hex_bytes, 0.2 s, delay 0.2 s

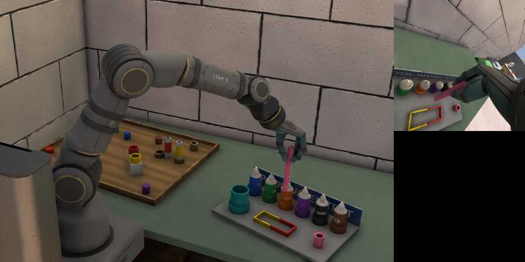R 241 636 1177, 2 100 1, 99 -2 13, 7, tips 13 30 104, 20 50 106, 5 49 105. Base. Camera 1692, 1 44 90, 100 -2 0

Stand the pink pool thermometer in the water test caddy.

6398D88DF7F67EB852FFF800800800800800800800800800800800800
